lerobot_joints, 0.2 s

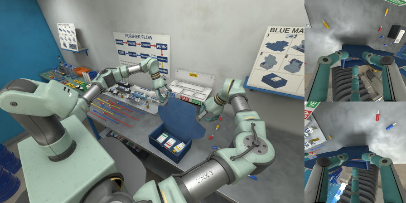R joints 95 28 -86 64 -100 100 -43, 618 -124 249, -1 41 -91, -66 -69 -30, 39, tips 0 -28 147, 24 14 147, -24 14 147. L joints 96 32 -87 68 -99 99 -40, 613 146 250, 1 -41 -91, 68 -66 30, 40, tips 0 28 147, 24 -14 147, -24 -14 147. Torso joints 392. Base. Camera 58 -346 784, 54 60 -59, 70 -71 -8
{"right_j1.pos": 95.4, "right_j2.pos": 28.0, "right_j3.pos": -86.1, "right_j4.pos": 64.4, "right_j5.pos": -99.9, "right_j6.pos": 100.3, "right_j7.pos": -43.3, "right_grip.pos": 28, "right_thumb_x.pos": 0.0, "right_thumb_y.pos": -28.0, "right_thumb_z.pos": 146.7, "right_index_x.pos": 23.8, "right_index_y.pos": 13.5, "right_index_z.pos": 146.6, "right_middle_x.pos": -24.1, "right_middle_y.pos": 13.9, "right_middle_z.pos": 146.7, "left_j1.pos": 96.1, "left_j2.pos": 31.6, "left_j3.pos": -87.2, "left_j4.pos": 68.0, "left_j5.pos": -99.1, "left_j6.pos": 98.8, "left_j7.pos": -40.5, "left_grip.pos": 28, "left_thumb_x.pos": 0.0, "left_thumb_y.pos": 28.3, "left_thumb_z.pos": 146.8, "left_index_x.pos": 24.3, "left_index_y.pos": -13.8, "left_index_z.pos": 146.6, "left_middle_x.pos": -24.0, "left_middle_y.pos": -13.9, "left_middle_z.pos": 146.9, "t1.pos": 391.8, "forward.pos": 0.0, "left.pos": 0.0, "turn_left.pos": 0.0}

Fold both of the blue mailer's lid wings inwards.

{"right_j1.pos": 91.8, "right_j2.pos": 29.7, "right_j3.pos": -85.5, "right_j4.pos": 68.5, "right_j5.pos": -100.9, "right_j6.pos": 96.5, "right_j7.pos": -37.6, "right_grip.pos": 28, "right_thumb_x.pos": 0.0, "right_thumb_y.pos": -28.2, "right_thumb_z.pos": 146.8, "right_index_x.pos": 24.4, "right_index_y.pos": 13.5, "right_index_z.pos": 146.2, "right_middle_x.pos": -24.7, "right_middle_y.pos": 14.4, "right_middle_z.pos": 146.3, "left_j1.pos": 92.6, "left_j2.pos": 32.8, "left_j3.pos": -86.9, "left_j4.pos": 71.1, "left_j5.pos": -99.9, "left_j6.pos": 95.6, "left_j7.pos": -35.3, "left_grip.pos": 28, "left_thumb_x.pos": 0.0, "left_thumb_y.pos": 27.9, "left_thumb_z.pos": 147.1, "left_index_x.pos": 24.9, "left_index_y.pos": -13.9, "left_index_z.pos": 146.4, "left_middle_x.pos": -24.3, "left_middle_y.pos": -14.2, "left_middle_z.pos": 147.0, "t1.pos": 391.8, "forward.pos": 0.0, "left.pos": 0.0, "turn_left.pos": 0.0}
